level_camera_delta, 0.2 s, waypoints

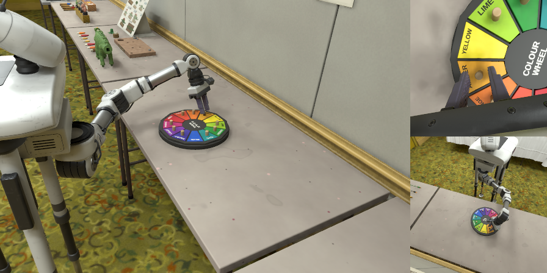R 24 657 1291, 29 94 -16, -49 0 -87, 31. Base. Camera 715, 2 53 85, 100 -4 0

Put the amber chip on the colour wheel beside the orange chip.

R478422474499499500549
